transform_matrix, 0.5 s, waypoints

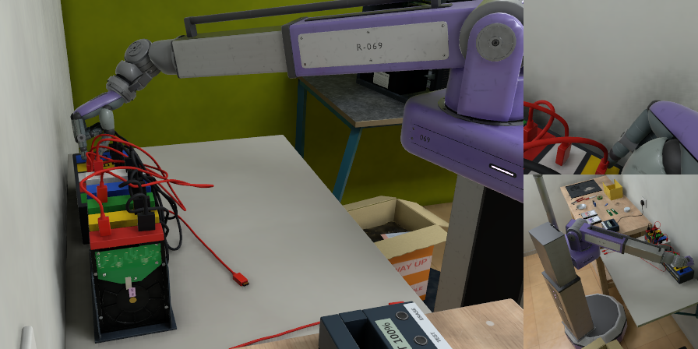R 544 -554 106, 22 33 -92, 96 -26 14, 0, tips 16 37 122, 16 61 122, 7 32 70, -8 28 64, -18 30 57. Base. Camera 914 566 604, -52 -74 -43, -82 57 2
matrix: 0.190 0.957 0.220 0.544 0.908 -0.257 0.331 -0.554 0.373 0.137 -0.918 0.106; gripper: 0.000; thumb: 0.016 0.037 0.122; index: 0.016 0.061 0.122; middle: 0.007 0.032 0.070; ring: -0.008 0.028 0.064; little: -0.018 0.030 0.057
base: 0.000 0.000 0.000

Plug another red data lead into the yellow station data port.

matrix: 0.225 0.968 0.114 0.547 0.897 -0.251 0.363 -0.554 0.380 0.021 -0.925 0.104; thumb: 0.017 0.058 0.113; index: 0.019 0.041 0.116; ring: -0.008 0.029 0.063; little: -0.017 0.030 0.057
